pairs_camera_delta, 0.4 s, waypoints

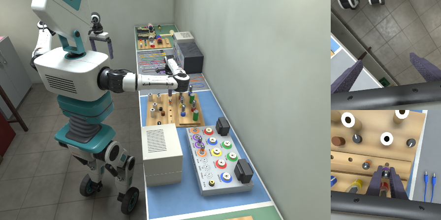R 33 -119 1440, 1 76 65, -3 -65 76, 19. L -448 -396 1466, 1 77 64, -93 -23 29, 128. Base. Camera 916, -1 -77 -64

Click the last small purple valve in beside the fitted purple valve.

R: position x=+18 y=-9 z=-74 rotation rx=-0.4 ry=-0.4 rz=-0.2 grip=-19 | L: position x=+0 y=+0 z=+0 | base forward=+0 left=+0 turn_left=+0.0
